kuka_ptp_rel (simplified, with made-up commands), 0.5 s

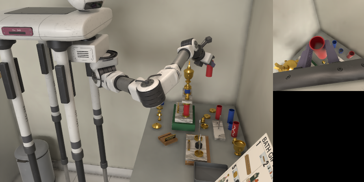R joints 49 95 -72 121 -98 53 27, 738 222 386, 49 64 -59, 79 -61 0, 31. Torso joints 666. Base. Camera 625 -1096 856, -19 88 -44, 98 20 -3

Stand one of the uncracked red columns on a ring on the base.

PTP_REL {A1 12.89, A2 -9.85, A3 3.78, A4 -4.01, A5 20.40, A6 5.95, A7 -34.32}
GRIP(26.7)
